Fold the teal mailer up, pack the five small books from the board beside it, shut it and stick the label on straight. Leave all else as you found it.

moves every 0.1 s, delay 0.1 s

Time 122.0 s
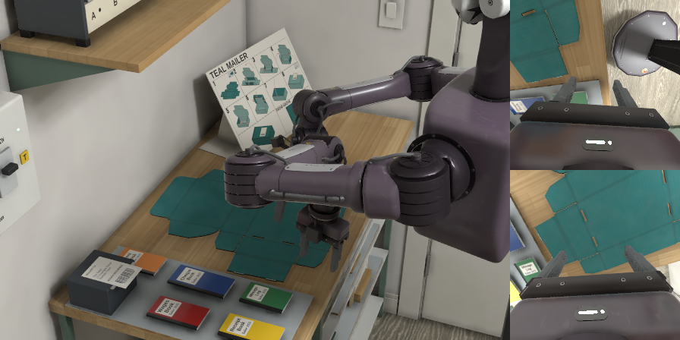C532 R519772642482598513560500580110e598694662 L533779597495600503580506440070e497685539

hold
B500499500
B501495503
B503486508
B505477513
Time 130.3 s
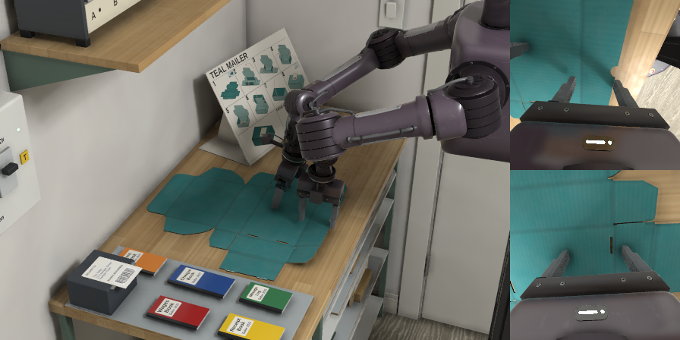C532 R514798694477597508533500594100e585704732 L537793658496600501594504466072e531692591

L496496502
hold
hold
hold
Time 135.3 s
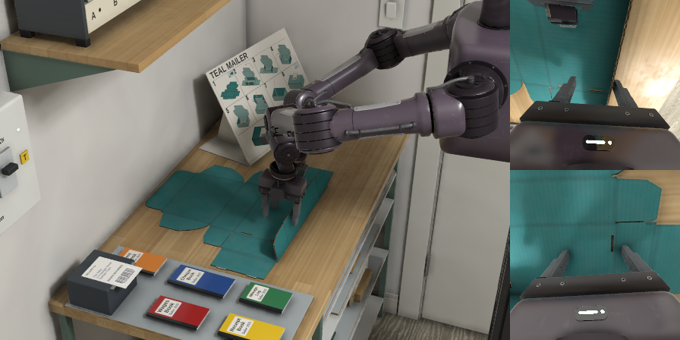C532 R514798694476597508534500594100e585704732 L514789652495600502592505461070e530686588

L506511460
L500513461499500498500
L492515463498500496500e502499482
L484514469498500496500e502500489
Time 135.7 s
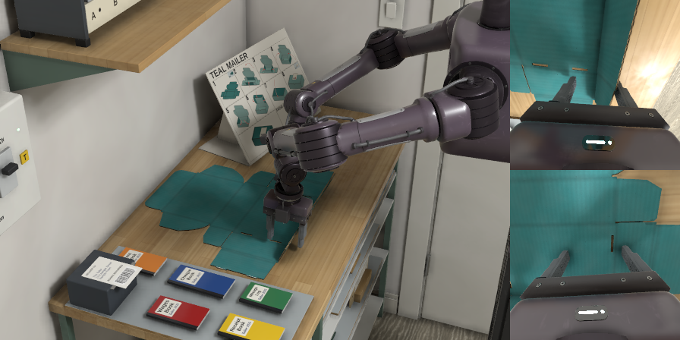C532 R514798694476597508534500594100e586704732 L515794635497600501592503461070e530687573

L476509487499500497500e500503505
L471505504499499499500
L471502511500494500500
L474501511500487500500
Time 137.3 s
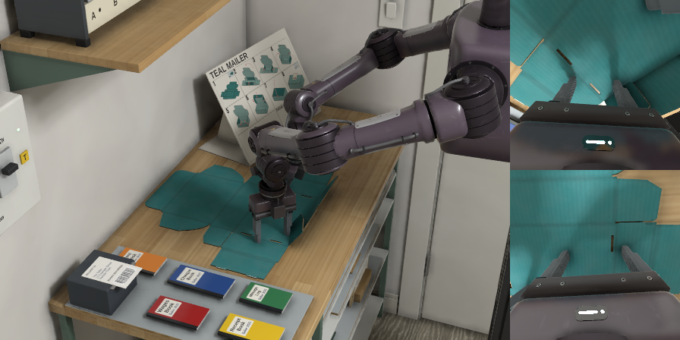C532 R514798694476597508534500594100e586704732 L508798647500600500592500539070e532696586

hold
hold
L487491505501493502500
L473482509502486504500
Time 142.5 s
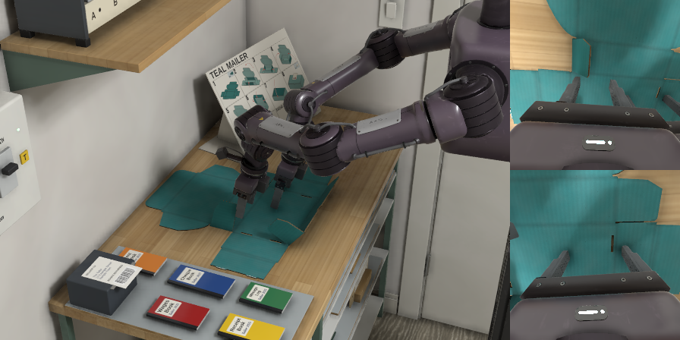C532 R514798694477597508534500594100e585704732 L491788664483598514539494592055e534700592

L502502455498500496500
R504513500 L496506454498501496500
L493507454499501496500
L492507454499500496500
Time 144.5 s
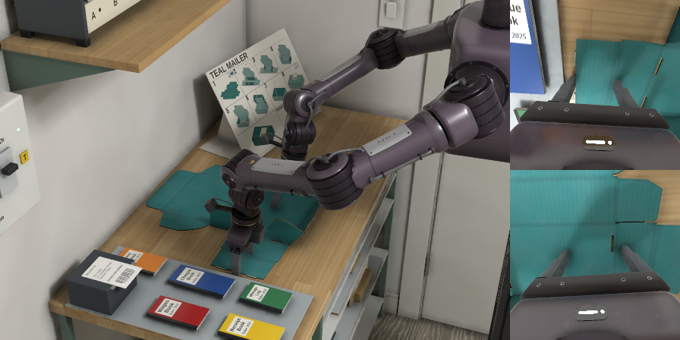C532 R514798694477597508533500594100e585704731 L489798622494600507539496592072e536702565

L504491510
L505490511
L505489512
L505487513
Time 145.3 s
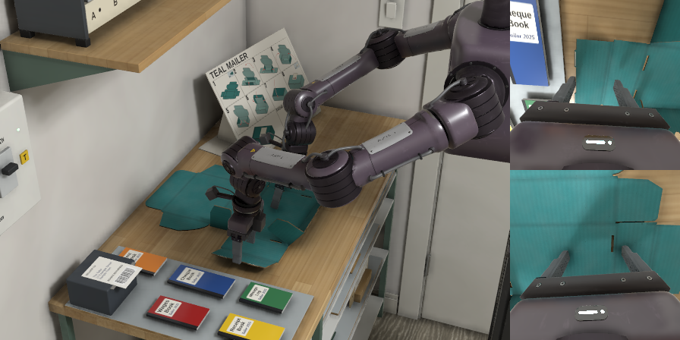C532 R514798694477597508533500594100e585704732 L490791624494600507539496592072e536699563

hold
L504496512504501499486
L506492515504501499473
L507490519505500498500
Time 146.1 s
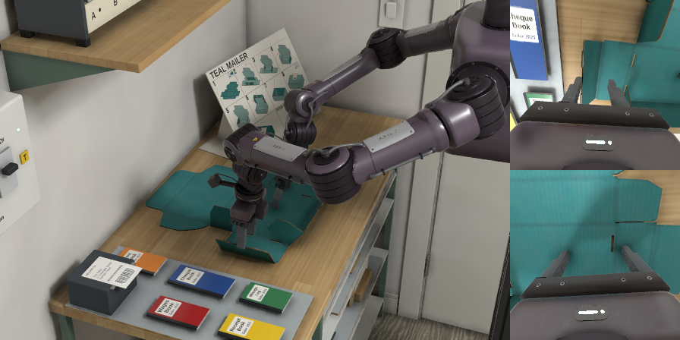C532 R514798694477597508533500594100e585704731 L492784628493600507539496592048e535698564

L504536513
L503533508
L501514507
L503498507
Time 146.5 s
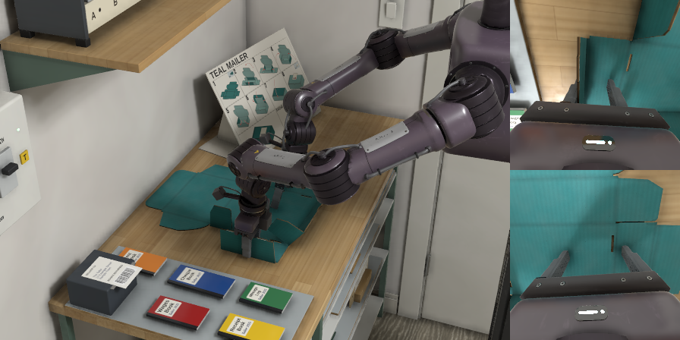C532 R514798694478597508533500594100e585704731 L494797634496599510540492591046e536702570

L504489508
L505482510
L507478514501500499505
L510475523
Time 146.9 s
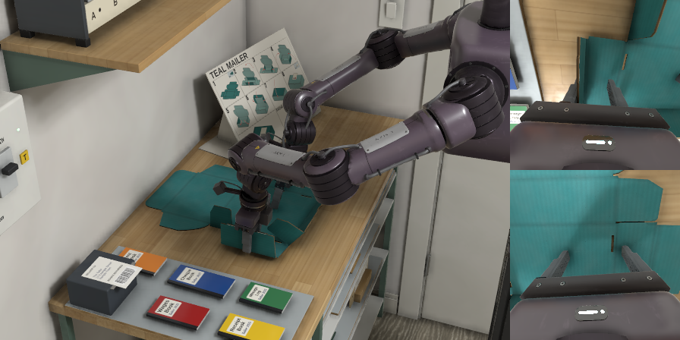C532 R514798694478597508533500594100e585704732 L494792635495599511539492592047e535702569

L514474532501501500518
L518480541500501500500
L519488543500500500500
L513495530
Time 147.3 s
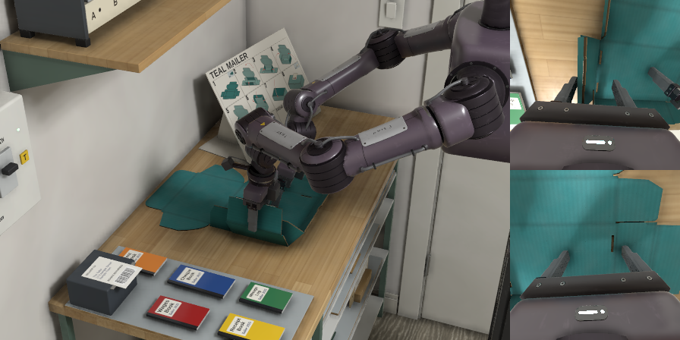C532 R514798694477597508533500594100e585704732 L500783648495599509540494592066e533699575

L504497511
hold
hold
L499479496501505506500e494481486
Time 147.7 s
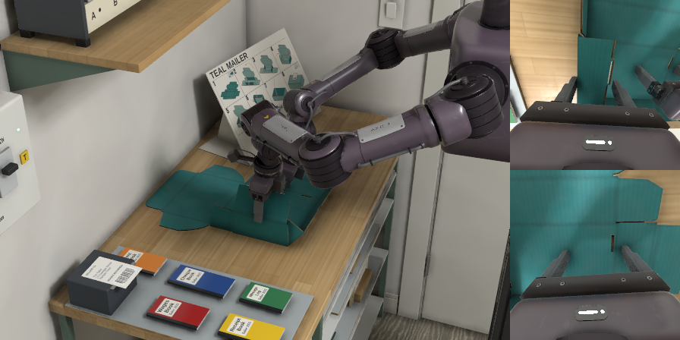C532 R514798694477597508533500594100e585704731 L502782653495599510539493592065e533699580

L499459492502511512540e492469472
L504455491503513513540e496473468
L512465492502513512540e499478472
L527485497502515508540e500483479
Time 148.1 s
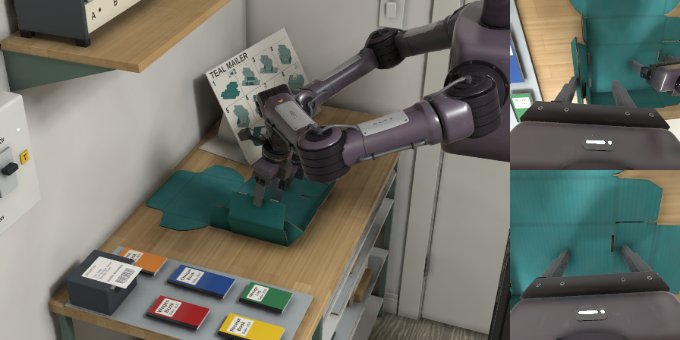C532 R514798694477597508533500594100e585704731 L504767650480597515554498584065e531690570

L542504502502517503540e503497485
L549514503501517501531e504507489
L547516502501517501500
L537521500498518499500
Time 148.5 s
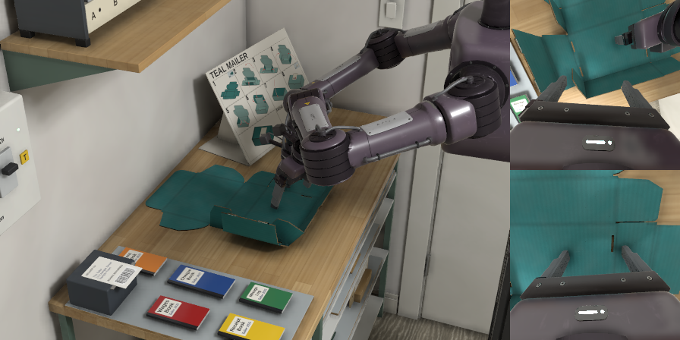C532 R514798694477597508533500594100e585704731 L522768650479595523573500568105e532687563

L524524499495518497500
L515528498493517495500
L510530497493516495500
L506538497495511496500
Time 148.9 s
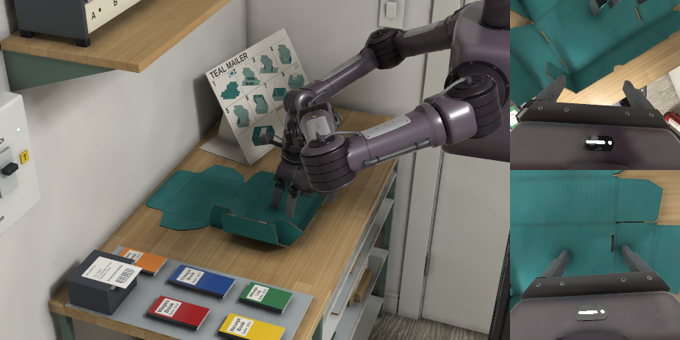C532 R514798694477597508533500594100e585704731 L532779649489598519588500547110e533692564

L501541500497507498500
L491526504
L481505508
L478490509
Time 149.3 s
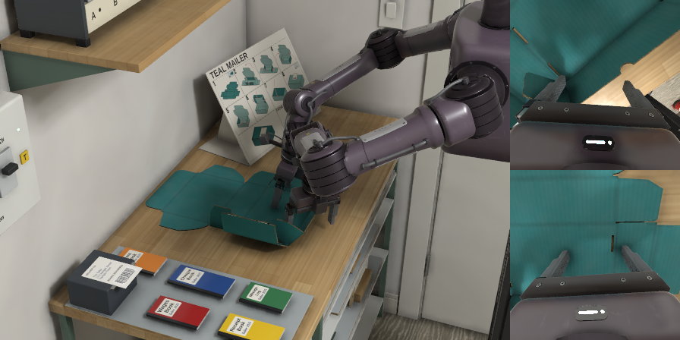C532 R514798694477597508533500594100e585704731 L530792650494598516592500538110e534697569

L480484508
L479488509
L477498510
L481517508
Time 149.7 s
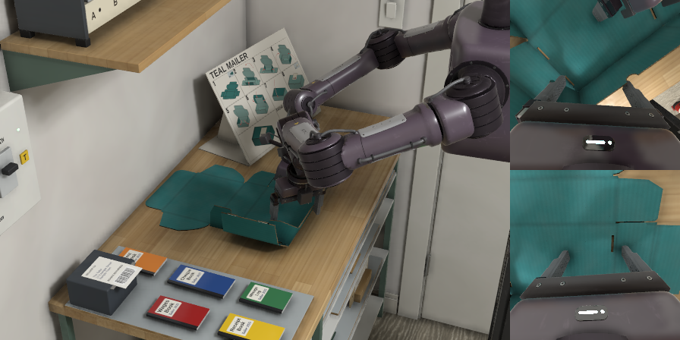C532 R514798694477597508533500594100e585704731 L521787654494598516592499538110e532695572

R503512499 L487532505
R503506500 L494529502
R503498502499499499470 L497517501
R502489517499503499500 L498512500
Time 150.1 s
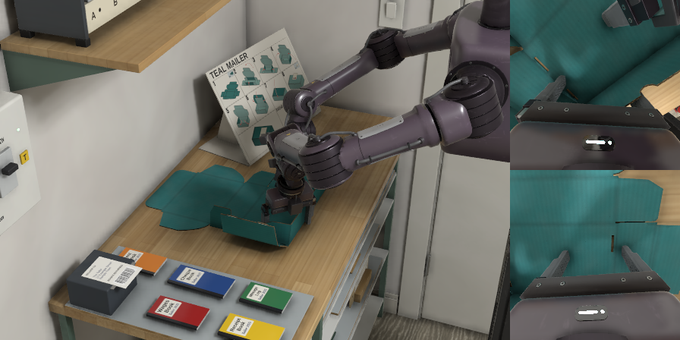C532 R514798694478597507533500594100e585704731 L517797656495599516593499538110e533699578

R498481533499507500500 L501512499
R490486541498506500500 L503513499
R482496544497502500500
R477500544496500500500e497491502
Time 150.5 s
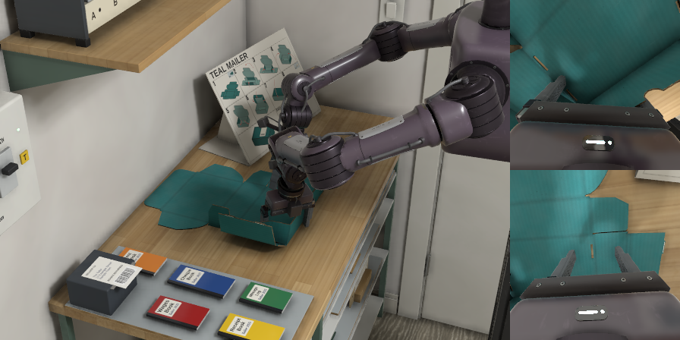C532 R512792708479598507539502592070e588701737 L516798656491598516592502538110e534700578

R478500541497500500500e495490499
R487500525498500501500
R497500508
hold
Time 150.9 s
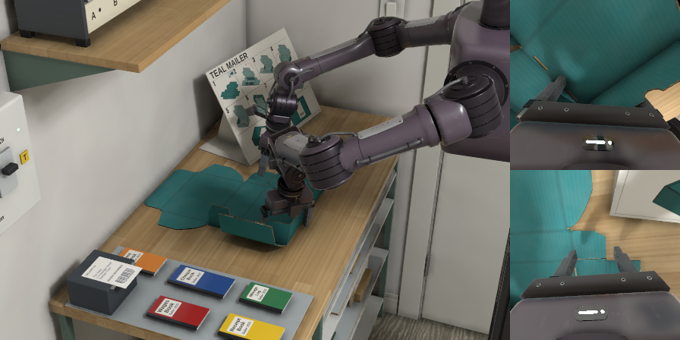C532 R504793723478598502539507592070e587698737 L516798656491598515592502538110e534700579

hold
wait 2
R499501500
R498501500
hold
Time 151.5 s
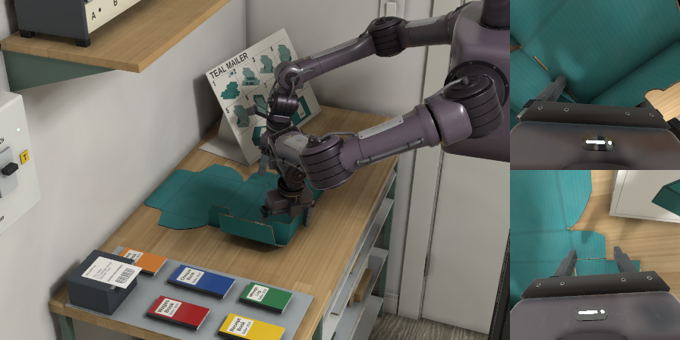C532 R505792723478598502539507592070e587698737 L516798656491598515592502538110e534700579

hold
hold
R498508501
R497514502500501500500
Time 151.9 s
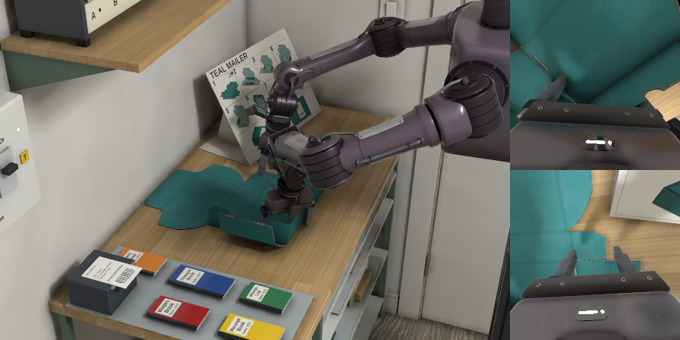C532 R504793723478598502539507592070e587698737 L516798656491598515592502538110e534700579

R499514500
R499509499
R499506497
R498505496
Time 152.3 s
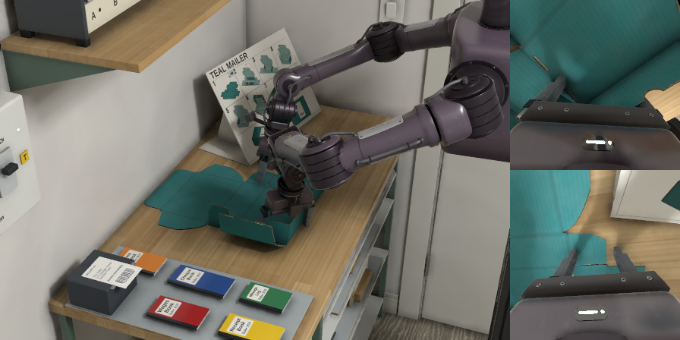C532 R503798723478598503540506591070e586701734 L516798656491598515592502538110e534700579

R496505492
R495505488
R494504486
R495503487
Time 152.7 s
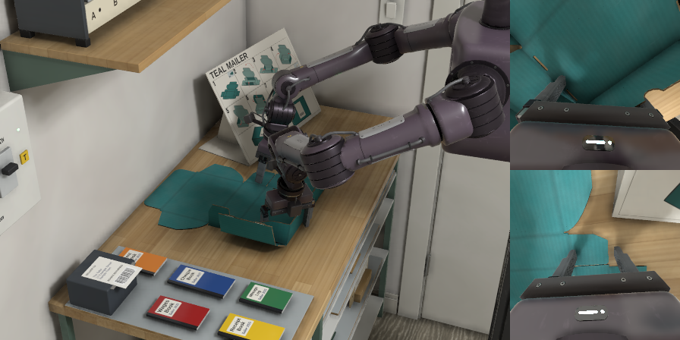C532 R503798721479598505541504591070e584701732 L516798656491598515592502538110e534700579

R497501492
R497498492
R497495494
R497492493
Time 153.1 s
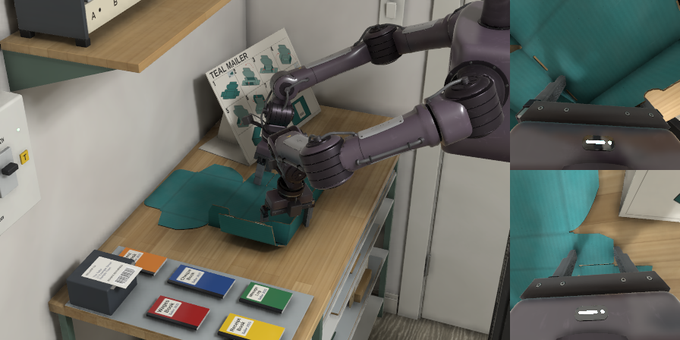C532 R502798720479598504540505591071e583701731 L516798656491598515592502538110e534700579

R498489492
R498488491
R497486490
R496485488
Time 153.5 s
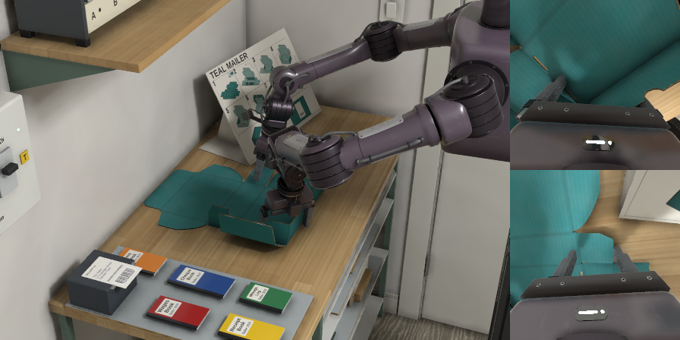C532 R501793719478598504540505591071e584700733 L516798656492599515592502538110e534700579

R495484485
R493484482
R492486478
R490492473498499500494
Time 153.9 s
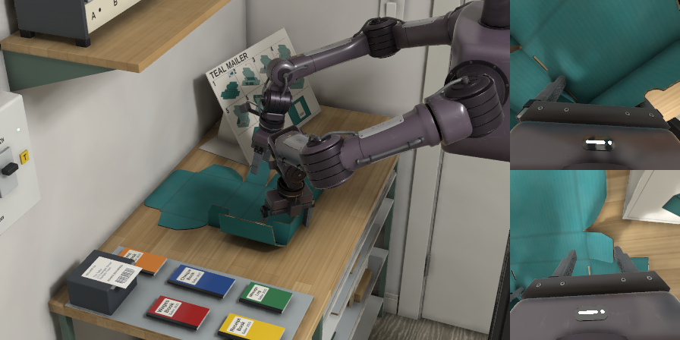C532 R500786715479598504540505591072e582697733 L516798656491599515592502538110e534700579

R486504464
R482517456497499501488
R484529455
R488525474498501501495
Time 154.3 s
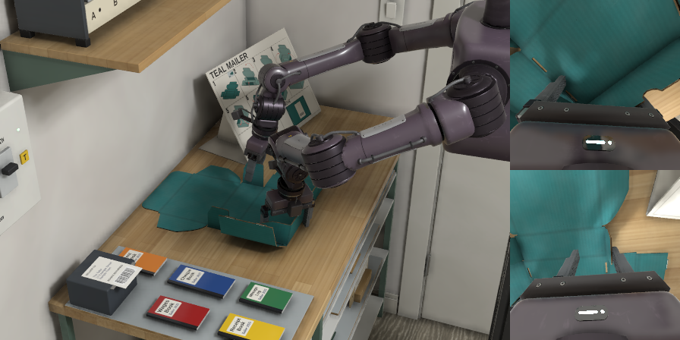C532 R494788702479598504539505592061e576697723 L516798656491598515592502539110e534700579

R495521488
R500521497
R501514501
hold
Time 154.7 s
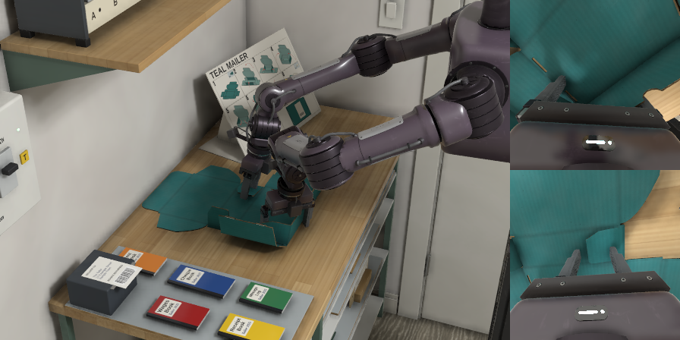C532 R492796697478598503540506591055e574702714 L516798656491598515592502539110e534700579

hold
R513488504501496499540e505492521
R526474508502492497540
R534474512503487496540
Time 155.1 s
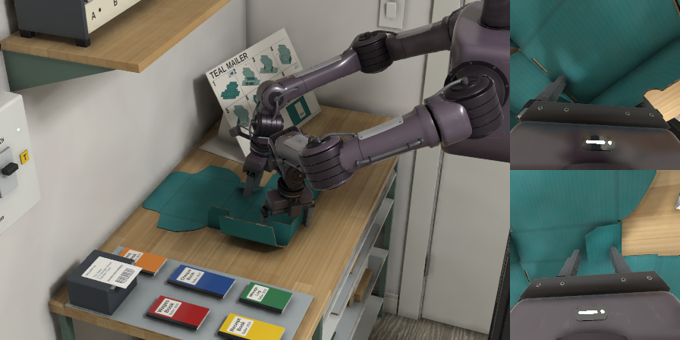C532 R496793698479598504536504593055e575701717 L516798656491598515592502539110e534700579

R536482513504484495539
R536487512504482495500
R534489510503482496500
R534491509503481496500
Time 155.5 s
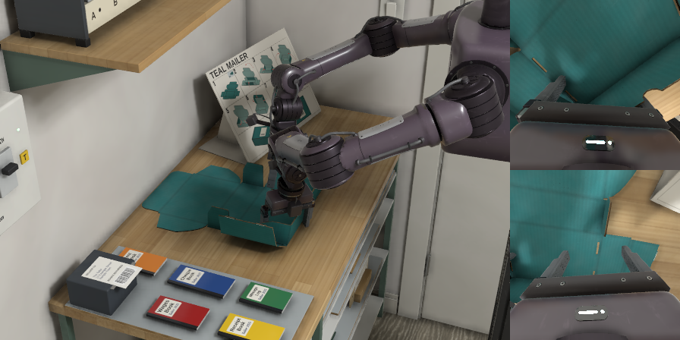C532 R511785703484599505513497599100e582696733 L516798656491598515592502539110e534700579

R534493509502481496500
R533494508501481496500e517490521
R533495507501481496500
R533494506501482497500
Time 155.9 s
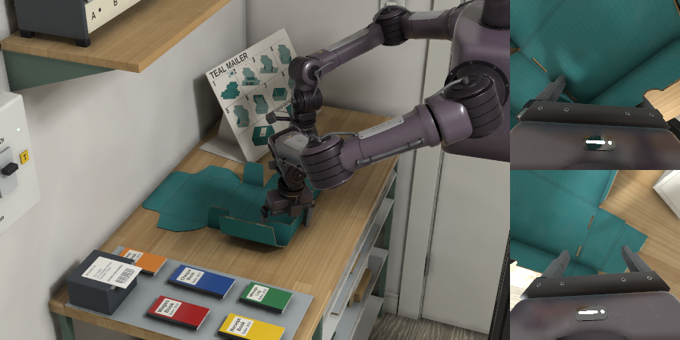C532 R524782706488599504488495599100e590693743 L516798656491598515592502539110e534700579

R533494506501482497500
R533495507501481496500
R533496505501481497500
R532496500500481498500
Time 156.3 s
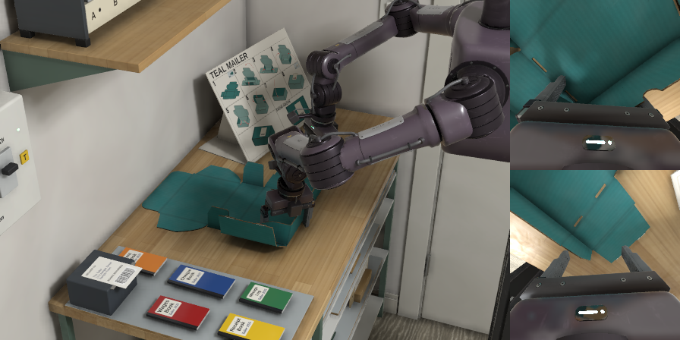C532 R541779709492600502457494590100e599690751 L516798656491598515592502539110e534700579

R531497495498482499500
R529499490497482499500
R528500486496482500500
R528500484495482501500
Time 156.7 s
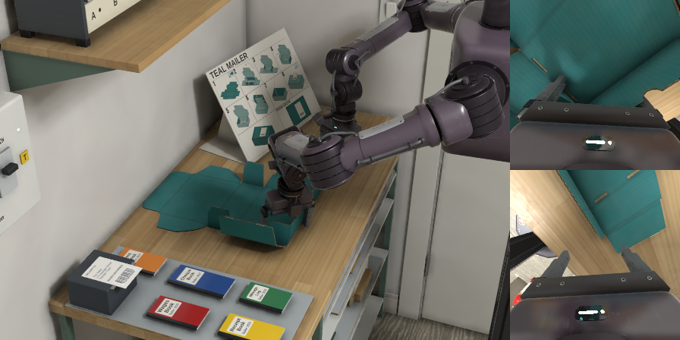C532 R554778706493600497433497574100e609688756 L516798656491598515592502539110e534700579

R527502484495482501500e517496507
R522512485496482501500
R514524488496482501500
R506539491496483501500
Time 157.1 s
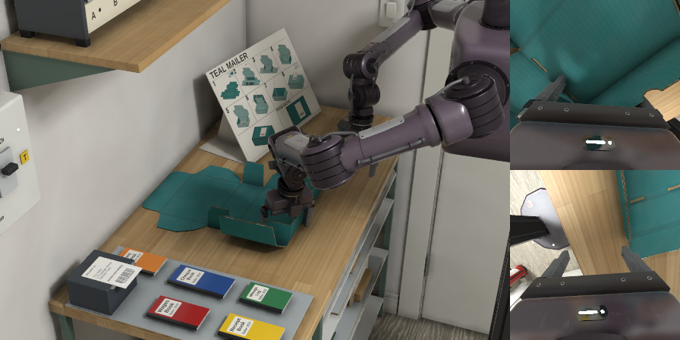C532 R565782699493599489415500553100e616688759 L516798656491598515592502539110e534700579

R497545495497486501500
R482530502498492501500
R469510509499497501500
R466500510
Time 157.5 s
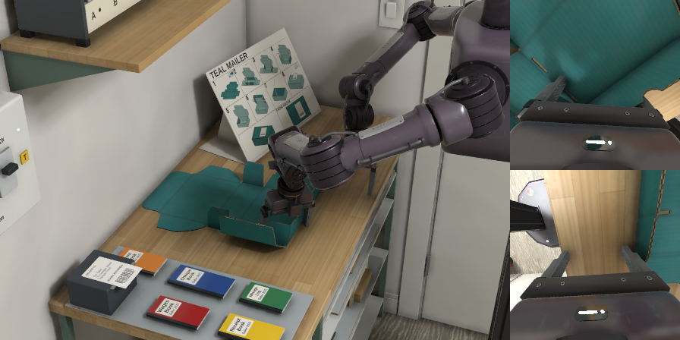C532 R561796699494598483407501538100e614694756 L516798656491598515592502539110e534700579

R468499506
R469499498e475500488
R469500490
R474500481
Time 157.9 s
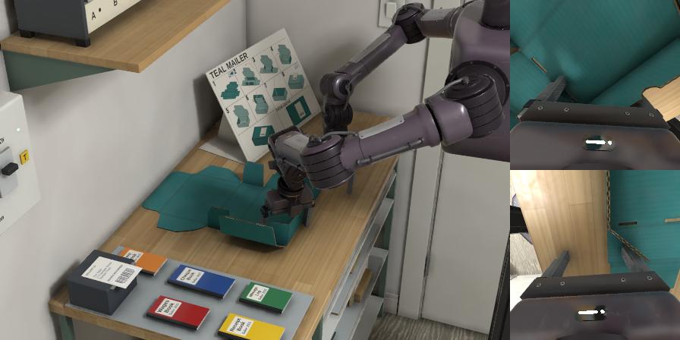C532 R547796700494598483407500537099e605695753 L516798656491599515592502539110e534700579

R481500475
R490500472
R497500471
R504500474
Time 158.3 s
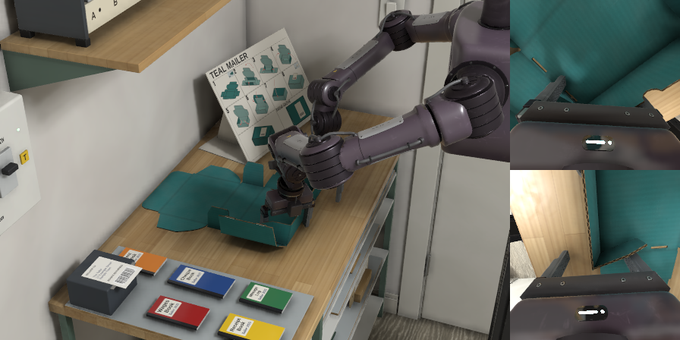C532 R540796689494598484407500538100e596697746 L516798656491598515592502539110e534700579

R508500478
R511500484
R511500487
R507500493
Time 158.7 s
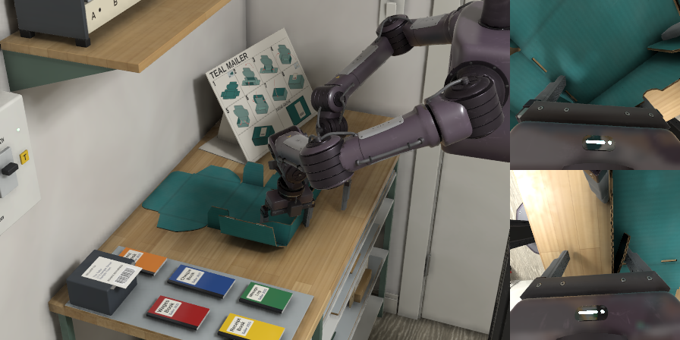C532 R544796681493598484407500538100e594699743 L516798656491598515592502539110e534700579

hold
hold
R492487508
R484472516
